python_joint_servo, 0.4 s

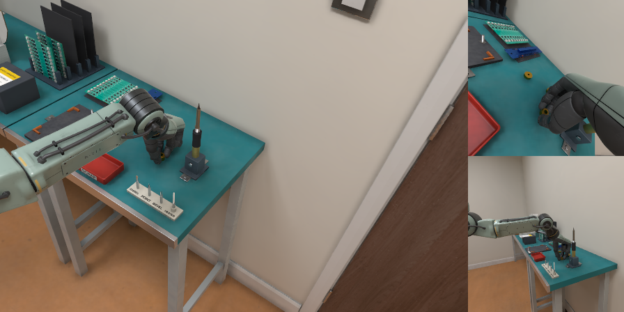R joints 28 13 81 17 -61 -29, 618 -204 19, 0 0 -100, 100 -4 0, 11, tips 19 41 148, 31 69 150, 8 72 150, -13 52 68. Torso joints 717. Camera -31 -483 702, 72 10 -69, 25 -96 13
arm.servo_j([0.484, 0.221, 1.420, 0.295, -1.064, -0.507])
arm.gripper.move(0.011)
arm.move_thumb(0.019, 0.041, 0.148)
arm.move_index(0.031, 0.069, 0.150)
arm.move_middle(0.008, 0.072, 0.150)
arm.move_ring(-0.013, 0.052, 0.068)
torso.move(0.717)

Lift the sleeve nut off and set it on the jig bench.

arm.gripper.move(0.014)
arm.move_thumb(0.019, 0.039, 0.148)
arm.move_index(0.031, 0.071, 0.150)
arm.move_middle(0.008, 0.073, 0.150)
